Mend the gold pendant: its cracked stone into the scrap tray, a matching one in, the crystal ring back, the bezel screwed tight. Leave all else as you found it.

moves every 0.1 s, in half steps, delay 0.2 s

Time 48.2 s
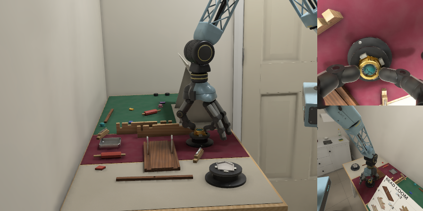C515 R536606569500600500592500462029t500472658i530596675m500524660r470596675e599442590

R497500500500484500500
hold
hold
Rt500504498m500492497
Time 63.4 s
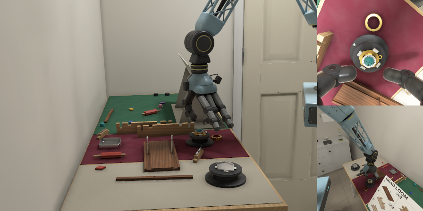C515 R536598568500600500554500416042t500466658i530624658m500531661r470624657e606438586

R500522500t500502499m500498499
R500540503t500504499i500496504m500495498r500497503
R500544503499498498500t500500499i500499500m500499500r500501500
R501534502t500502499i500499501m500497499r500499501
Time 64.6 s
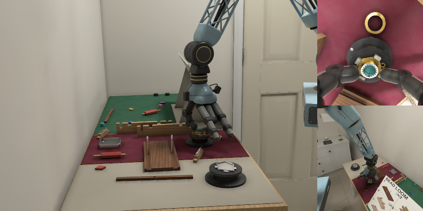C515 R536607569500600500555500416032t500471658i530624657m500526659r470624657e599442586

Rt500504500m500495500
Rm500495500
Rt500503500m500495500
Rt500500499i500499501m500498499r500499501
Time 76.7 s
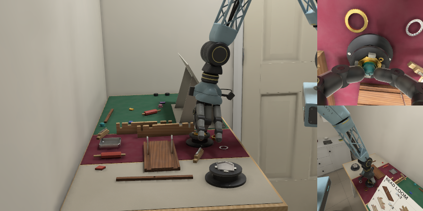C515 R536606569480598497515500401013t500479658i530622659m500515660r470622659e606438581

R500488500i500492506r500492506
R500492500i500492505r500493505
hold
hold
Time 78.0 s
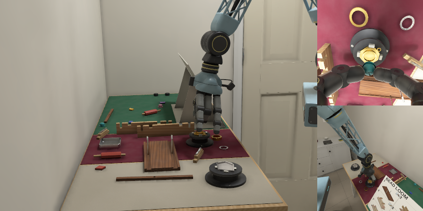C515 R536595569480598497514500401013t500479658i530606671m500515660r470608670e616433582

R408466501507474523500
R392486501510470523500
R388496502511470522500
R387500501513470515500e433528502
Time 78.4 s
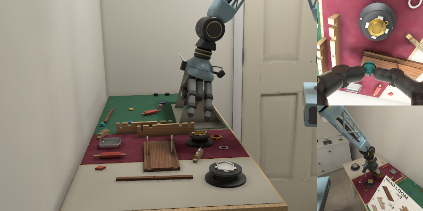C515 R523583569470595496527505404013t500479658i530606671m500515660r470608670e621432584

R385502502512468508500e424534508
R382500502513468497500e416544520
R385500502514468488500e409554526
R392500501511470480500
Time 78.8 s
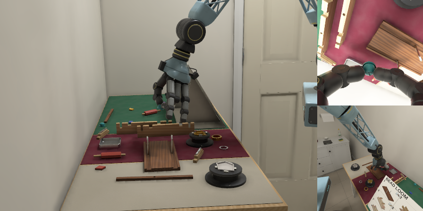C515 R500583569461592497547516413013t500479658i530606671m500515660r470608670e607437585

R399500500509472474500
R406506502508476472500e400578510
R413514501508478472500e403582486
R421520497506478473500e406588468
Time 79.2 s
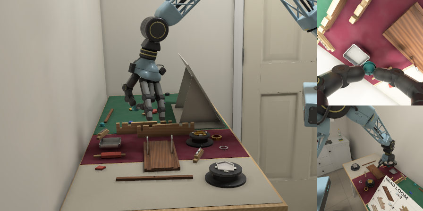C515 R478583569476597497567515427013t500479658i530606671m500515660r470608670e587450591

R431538499504480478500e413592470
R446566499503484482500e420594482
R467578502502492490500
R487568501
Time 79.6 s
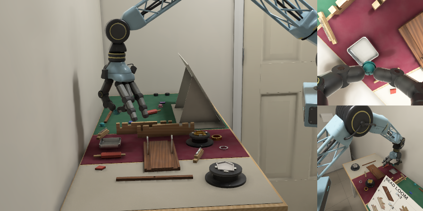C515 R461587569496600499580503439013t500479658i530606671m500515660r470608670e568468587

R500538500
R502514499
hold
hold
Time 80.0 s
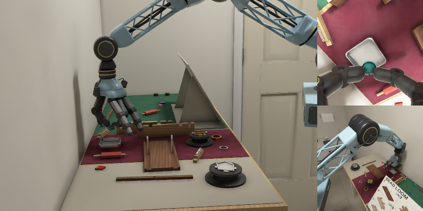C515 R457600569501600500582499443013t500479658i530606671m500515660r470608670e559480587

R501502502
R497516503499500498500
R493534504496500495500
R488548505495500494500
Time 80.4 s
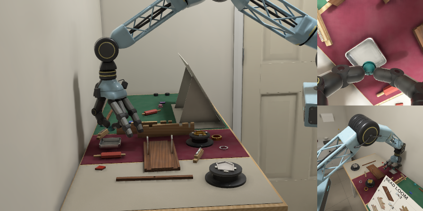C515 R457601569500600500582500442013t500479658i530606671m500515660r470608670e559479587

R488548505496500495500
R494540502
R498528501
R501512502500500500500
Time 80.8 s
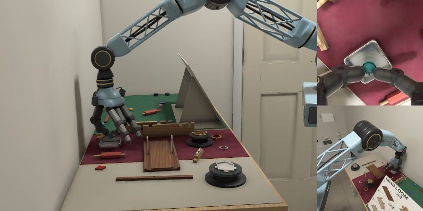C515 R455609570504600497582495442013t500479658i530606671m500515660r470608670e554487588

hold
R500500500
hold
Rt500502499m500497498r500499500
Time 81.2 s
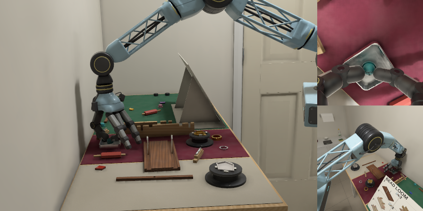C515 R455613570504600497582495442013t500479658i530606671m500515660r470608670e553489589

R500500500500498500500t500501500m500499500
Rt500499500m500501500r500501500
hold
R502496499t500498500m500502500
R502482499t500496500i500509495m500505500r500506495
R501466502500502500500t500493500i500513491m500508500r500510492
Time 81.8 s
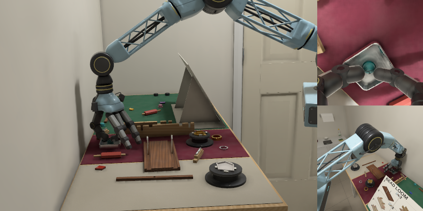C515 R455613570504600497582495443014t500479658i530606671m500516660r470610669e553490589

R500450506500502503500t500495500i500514490m500507500r500511491
R500442516501506507500t500498500i500510492r500510492
R500442543503518521500i500507494r500507495
R498446574503530534500
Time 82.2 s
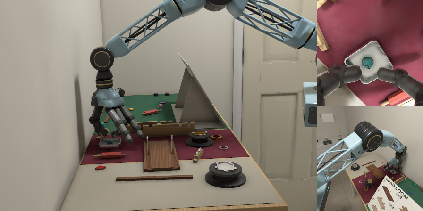C515 R455607571503600497582495442026t500473658i530617663m500522660r470617663e555486589

R493458599499536535500e556428525
R487474607492538528500r500500499
R480488611487538519500i500501499
R478492609485536513500r500503497
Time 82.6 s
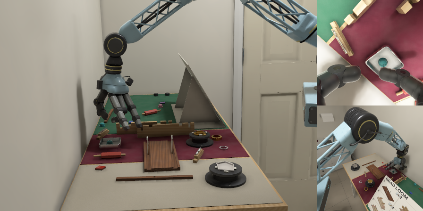C515 R454596584484599499569511429028t500473658i530624658m500524660r470623658e566471592

R477496608482534510500
R473504603481532506500r500505496
R472514599482528500500r500505496
R472524590480526496500r500503497
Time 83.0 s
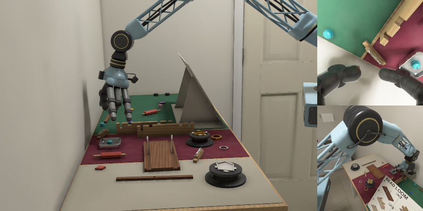C515 R449595608472596494544508411028t500473658i530625657m500524660r470622660e568472608

R472536577482522489500r500500499
R471544565484516485500r500501499
R474544546487510485500r500503497
R482536534491508487500r500503497
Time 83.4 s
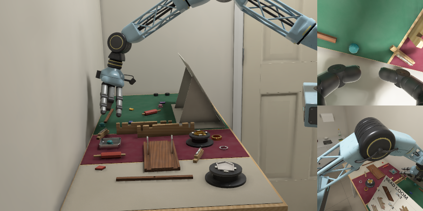C515 R444599624474596488529496404028t500473658i530625657m500524660r470623659e564482617

R490520519r500504497
Rr500504496
R500500500500500500500r500503497
R502498499r500501499
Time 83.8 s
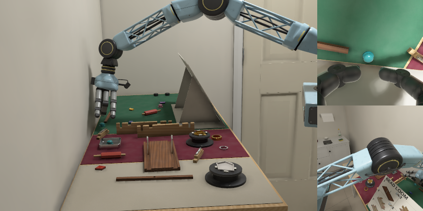C515 R440606632483597482522486404028t500473658i530625657m500524660r470622659e557497622

hold
hold
hold
R499516498
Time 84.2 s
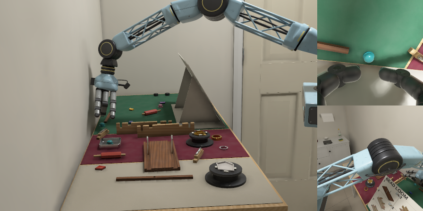C515 R440606632483597482522486404028t500473658i530625657m500524660r470625656e557497622

R499530496503500500500
R498538494
R499532496
R500526500501500502500
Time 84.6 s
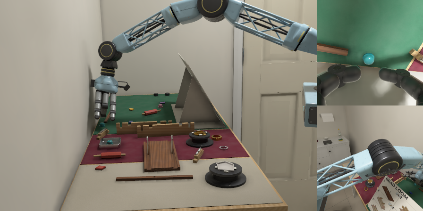C515 R440609631483597483522487403028t500473658i530625657m500524660r470625657e556498622

R500520500
R500512500
R500504500
Re499496493
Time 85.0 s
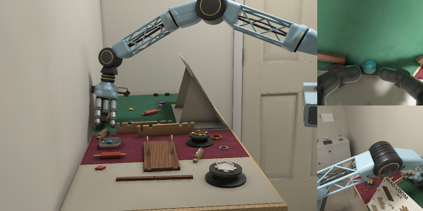C515 R440615631482597484523488403028t500473658i530625657m500524660r470625657e555501622

hold
hold
Rt500502500m500498500
R500500500500498500500t500505500m500495500
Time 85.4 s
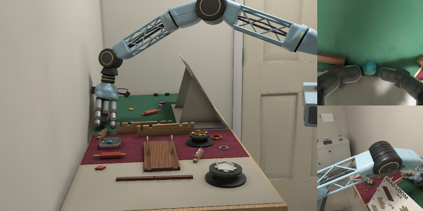C515 R439616631482597484523488403028t500473658i530625657m500524660r470625657e555500621

Rm500495500
R500500500500500500500t500504500m500495500
Rt500503500m500495500
Rt500503500m500495500
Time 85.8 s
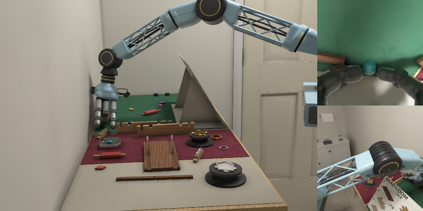C515 R439616631482597484523488404021t500477658i530625657m500521660r470625657e555501621

Rt500504500m500495500
Rt500504499m500495499
Rt500500499i500499501m500498499r500499501
R500500500t500502498i500494505m500495497r500494505
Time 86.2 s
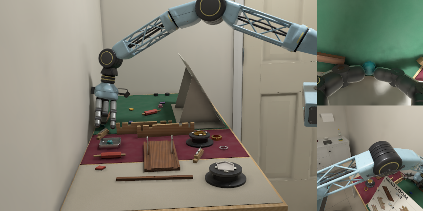C515 R439616631482597484523488403013t500479659i530625657m500516661r470625657e555501621

R500498500i500493506r500493506
R500494500t500503498i500492506m500494497r500493506
R500488500i500492506r500492506
R500484500i500492506r500492506
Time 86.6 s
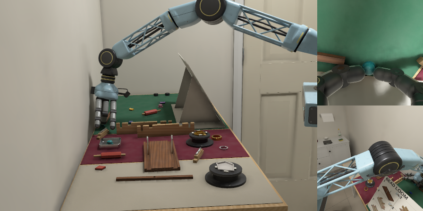C515 R439615631482597484523488403013t500479659i530619661m500515661r470619661e555501621

Ri500493505r500493505
Ri500492505r500494504
hold
hold
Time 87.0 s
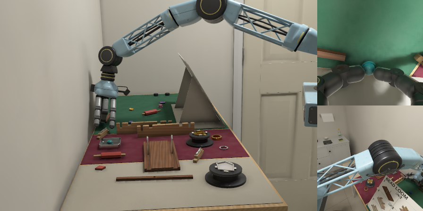C515 R439613631482597484523488403013t500479659i530610668m500515661r470611668e555499621

R502478499r500497501
R502458499
R512436495501502504500
R523432490502502506500
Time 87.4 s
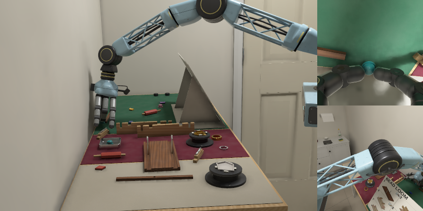C515 R439611631482597484523488403013t500479659i530606670m500515661r470606670e556499621

R538440477505504512500
R548458466506506516500
R557468459507508520500
R563470453508508522500
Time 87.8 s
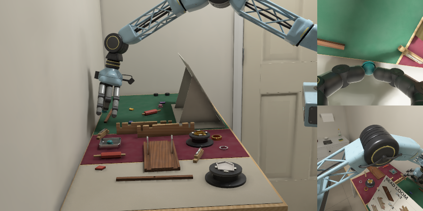C515 R445599628476596487521492403013t500479659i530606671m500515660r470606670e563485619

R572472445508508522500
R579476439506508516500
R585480434504508510500
R588486431501508504500
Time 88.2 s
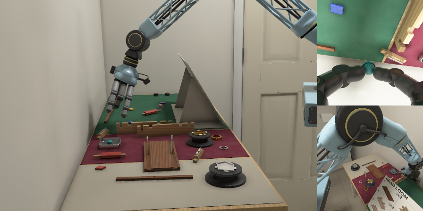C515 R458593617460591494516500401013t500479659i530606671m500515660r470606670e577464612

R591490431500506500500e554444443
R590492430496506495500e549452447
R588494431495504491500
R588498434495504488500
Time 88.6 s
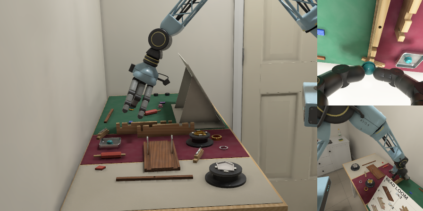C515 R476590603456590497511501401013t500479659i530606671m500515660r470606670e589450602

R590500435494506487500
R590500435494506487500
R591500440494506487500
R590502445494506487500
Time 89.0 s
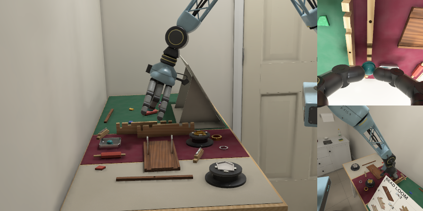C515 R495589590462592495506497400013t500479659i530606671m500515660r470606670e599442593

R591504450494506487500
R591508455494506487500
R591508458494506487500
R588510464494506487500e534486481
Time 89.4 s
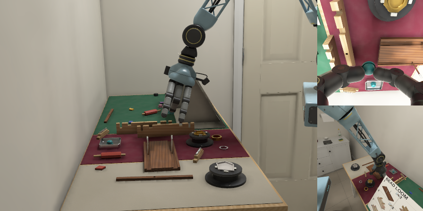C515 R514590578469595493502493400013t500479659i530606671m500515660r470606670e609437587

R585514466494506487500
R569520472495504488500
R545526482498502491500
R522522492
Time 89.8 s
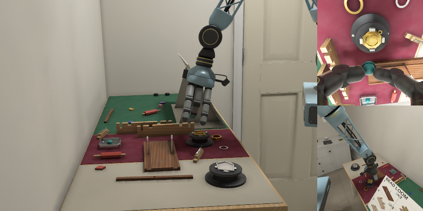C515 R532593571476597490496489401013t500479659i530606671m500515660r470606670e617433584

R507512496
R502502499499500498500
hold
hold
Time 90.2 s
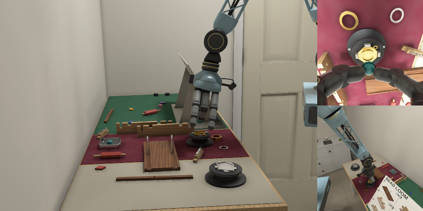C515 R537596569479597490495488401013t500479659i530606671m500515660r470606670e616433583

R498506501494500500500
R498516501487500501500e482510534
R498522504483498502500e475514551
R498524501480498501500e473518563
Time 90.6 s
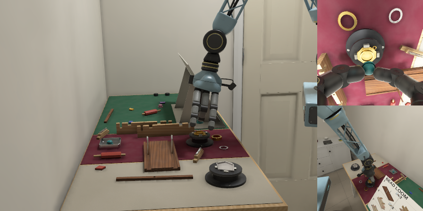C515 R537597569479597487495486401013t500479659i530606671m500515660r470606670e615434584

R498524501480498501500e472522575
R497522503483498502500e476522564
R498516501e483514541
R500512500
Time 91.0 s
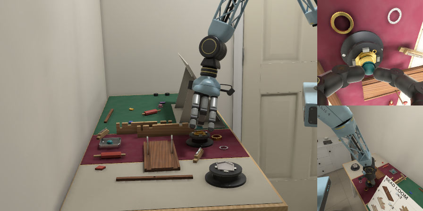C515 R536602569479594474497473404013t500479659i530606671m500515660r470606670e610437596

R500510497
R501508502
R501504504503500500500
R501504504507502499500
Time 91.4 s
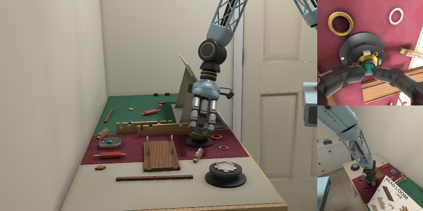C515 R536605569479594472497471404013t500479659i530606671m500515660r470606670e607439601

R500504500513502499500
R500504497516502500500r500500501
R500502497516502500500e501494438
R500502497516502497500
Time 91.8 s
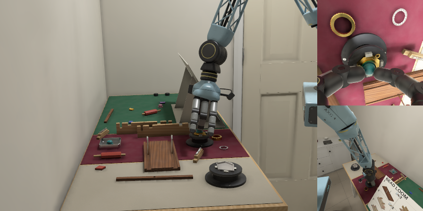C515 R536606569479595478496476403013t500480658i530606671m500516661r470606670e606439597

R500504497514502498500e498498440
R500502497510500499500
R500500500506500500500
R498500501
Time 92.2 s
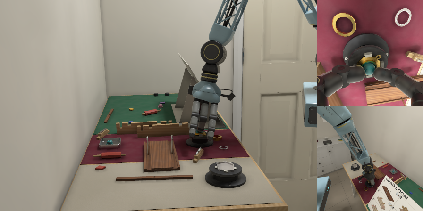C515 R536606569479597487495486401013t500480658i530606671m500516661r470606671e606438585

hold
Rt500502499m500495497
Rt500501500m500498499
Rt500499500m500501500
hold
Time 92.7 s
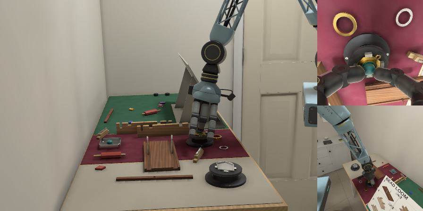C515 R536606569479597489495487401013t500480658i530606671m500516661r470606671e606438582

Rt500498500
R500486500m500502500
R503470497t500497500i500504497m500505500r500504497
R520464483502504493500t500494500i500511493m500507500r500511492e538482480
R538474464505508485500t500491500i500513491m500509499r500514490e535484467
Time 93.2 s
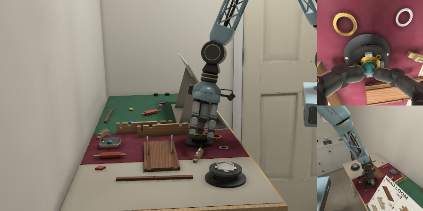C515 R536605569479597489495488401015t500478658i530606671m500517661r470606671e607437581

R552486447509512479500t500493500i500511492m500508499r500513490e527490461
R564496439510516478500t500496500i500509493m500505500r500509493e515494463
R565510441510516478500t500499500e498502462
R558528447510512481500i500504497r500503498e480510459
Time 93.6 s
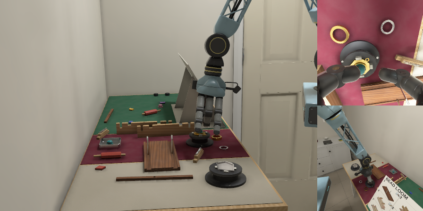C515 R543600562487599492489491401031t500471658i530618662m500526660r470619662e614434576

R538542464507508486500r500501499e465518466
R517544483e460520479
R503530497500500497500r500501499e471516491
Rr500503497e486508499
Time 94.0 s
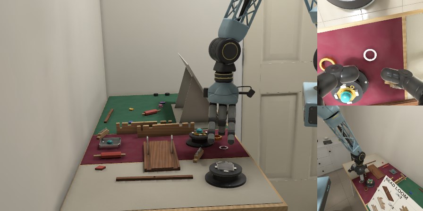C515 R554604552499600500479500402034t500470658i530625657m500528660r470624657e612436568

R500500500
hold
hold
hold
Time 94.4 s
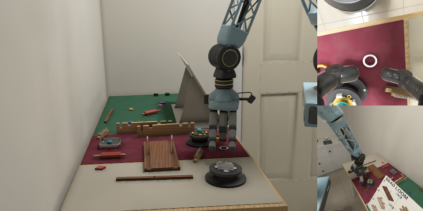C515 R555608552500600500479500402034t500470658i530624657m500528660r470622659e608438567

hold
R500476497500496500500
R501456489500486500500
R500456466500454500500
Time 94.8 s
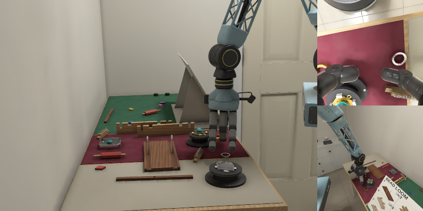C515 R555608552500600500479500402034t500470658i530624657m500528660r470622659e608438567

R498476443500424500500
R495502430500412500500
R499520435500418500500
R499536459499446498500
